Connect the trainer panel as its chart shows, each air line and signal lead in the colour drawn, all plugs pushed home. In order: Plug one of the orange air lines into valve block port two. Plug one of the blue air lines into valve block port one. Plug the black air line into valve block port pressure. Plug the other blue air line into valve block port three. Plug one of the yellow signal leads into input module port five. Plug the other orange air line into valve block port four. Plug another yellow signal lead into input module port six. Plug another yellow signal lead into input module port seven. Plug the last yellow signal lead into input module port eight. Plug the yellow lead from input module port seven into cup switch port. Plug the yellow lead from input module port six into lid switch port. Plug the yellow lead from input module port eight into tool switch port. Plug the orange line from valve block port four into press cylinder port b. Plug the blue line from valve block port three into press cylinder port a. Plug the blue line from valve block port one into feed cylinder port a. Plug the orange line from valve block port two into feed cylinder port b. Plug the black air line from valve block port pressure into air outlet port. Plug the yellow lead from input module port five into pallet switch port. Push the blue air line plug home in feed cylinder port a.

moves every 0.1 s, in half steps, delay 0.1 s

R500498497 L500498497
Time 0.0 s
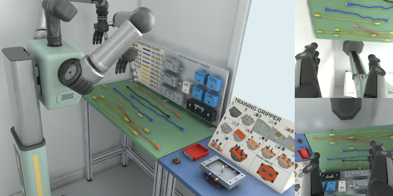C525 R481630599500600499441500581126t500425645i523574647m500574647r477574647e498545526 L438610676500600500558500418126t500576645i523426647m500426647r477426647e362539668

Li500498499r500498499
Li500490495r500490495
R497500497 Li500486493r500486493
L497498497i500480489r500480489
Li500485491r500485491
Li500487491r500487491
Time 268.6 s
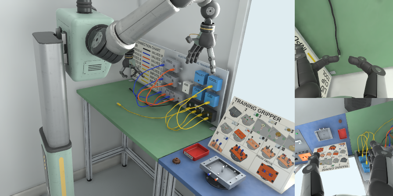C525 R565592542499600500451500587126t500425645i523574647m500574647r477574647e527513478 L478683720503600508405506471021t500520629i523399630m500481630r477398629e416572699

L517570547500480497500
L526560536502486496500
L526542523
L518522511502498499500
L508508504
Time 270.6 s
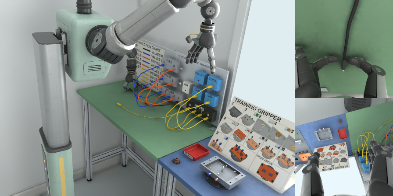C525 R565591541499600500451500587126t500425645i523574647m500574647r477574647e527513478 L484711732503600509410507457020t500519627i523399630m500481630r477398629e434589694

Lt500502503
Lt500500501i500499499m500504499
Lt500494498i500502501m500512494r500505504
Lt500489495i500504504m500520488r500506505
Lt500485493i500506505m500522486r500506505
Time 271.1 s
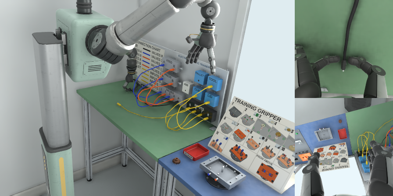C525 R565592541499600500451500587126t500425645i523574647m500574647r477574647e527513478 L484711732503600509410507457010t500516626i523401633m500488627r477400631e435589694

Lt500487495i500506505m500516492r500506505
Li500507505r500506505
Lt500487494i500507505m500517490r500507505
Lt500486493i500507505m500519489r500507504
Lm500519488r500504503
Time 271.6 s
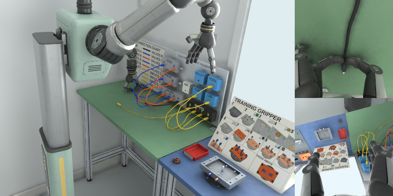C525 R565592541499600500451500587126t500425645i523574647m500574647r477574647e527513478 L484711732504599509410508457001t500512626i523405636m500493627r477408638e434589694

Lt500486492i500507505m500520487r500506504
L493500498t500485491m500521486r500507504
L488486494r500503502
L486470491i500505503m500522485r500503502
L486458491t500486491i500503502m500521486r500504502
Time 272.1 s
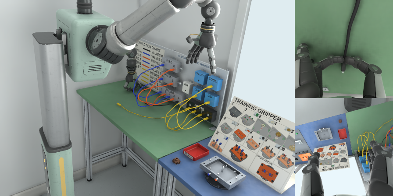C525 R565592542499600500451500587126t500425645i523574647m500574647r477574647e527513478 L483708731504599509410508457000t500511628i523411640m500493629r477413641e431586695

L487458489t500489493i500504502m500516490r500503502
L491474491t500492496i500505503m500511494r500503502
Li500504502r500502501
Li500503502r500499499
Li500502501
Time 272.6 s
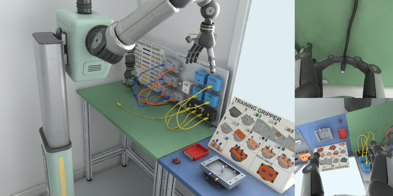C525 R565591541499600500451500587126t500425645i523574647m500574647r477574647e527513478 L481703730504600509410507457000t500511629i523416643m500493630r477417644e427583697

Lr500500499
Li500500499r500502501
Li500501500r500503502
L499496496i500502501r500504502
Li500504502r500502501
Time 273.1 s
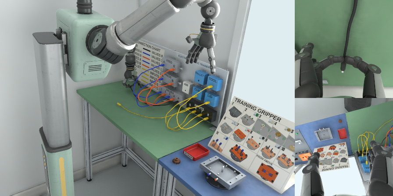C525 R565591541499600500451500587126t500425645i523574647m500574647r477574647e527513478 L481703730503600509410507457000t500510629i523418643m500492630r477417643e427583697

hold
Lr500501500
hold
Li500487492r500487492
Li500484491r500484491
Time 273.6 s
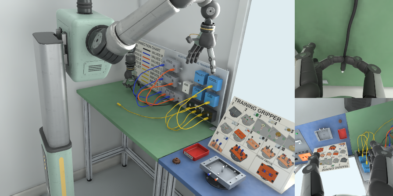C525 R565592542499600500451500587126t500425645i523574647m500574647r477574647e527513478 L482703730503600509410507457000t500510629i523421645m500492630r477420644e427583697

Li500485490r500485490
Li500485489r500487490
Li500489491r500494495
hold
Lr500495495
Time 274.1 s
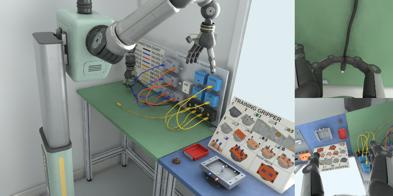C525 R565592542499600500451500587126t500425645i523574647m500574647r477574647e527513478 L482703730503600509410507457000t500510629i523398629m500492630r477400632e427583697

Lr500495495
hold
hold
L491494484
L480488465
L466482443500502500500e457478509
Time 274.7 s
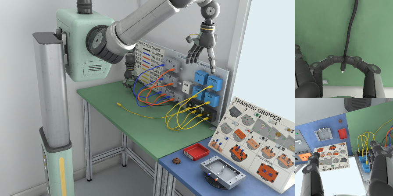C525 R565592542499600500451500587126t500425645i523574647m500574647r477574647e527513478 L480702728503600509410507457000t500510629i523397628m500492630r477399631e424582698

L453476423e445476510
L450472411e440480506
L448472404500502500500e438484503
L455476401500506500500e451488501
L459480399498508501500
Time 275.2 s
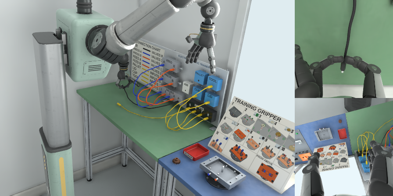C525 R565592541499600500451500587126t500425645i523574647m500574647r477574647e527514478 L468696705504599510409508459000t500510629i523397628m500492630r477399631e407576699

L464480400498508501500
L466480399500510500500
L467482398500510500500
L469482396500510500500
L482484397500516500500e527506503
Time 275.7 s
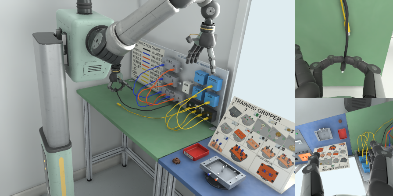C525 R565592541499600500451500587126t500425645i523574647m500574647r477574647e527514478 L459691678505599510406508467000t500510629i523397628m500492630r477399631e401577699

L493488399498520501500e555504504
L507492398497524500500
L518494395499528498500
L523492396500532500500
L530488402500532500500e627518477
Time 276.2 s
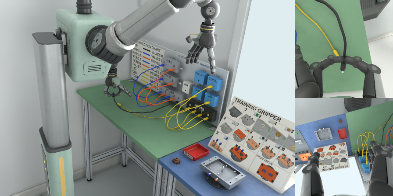C525 R565592542499600500451500587126t500425645i523574647m500574647r477574647e527514478 L460689649508599508401508489000t500510629i523397628m500492630r477399631e423581698

L542480408499532498500e632506463
L555474416499534498500
L563468424500536500500
L569464428500536500500
L574460441499536498500
